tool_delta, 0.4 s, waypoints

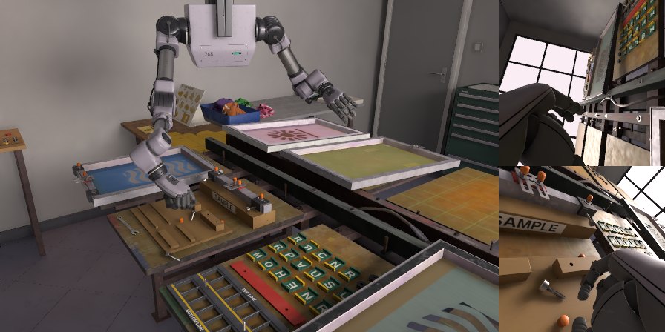R -233 615 1161, 0 100 0, 97 0 -25, 10, tips 16 29 108, 22 64 110, 5 43 74, -11 40 66, -27 38 59. L 376 386 1492, 62 74 -28, 13 26 96, 96, tips 15 12 123, 26 -105 124, 5 -106 125, -16 -106 122, -40 -102 103. Base. Camera 668, 0 36 93, 100 0 0

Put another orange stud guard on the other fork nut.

R500500538500500500501t500500500i500500500m500500500r500501499l500500500 L500500500
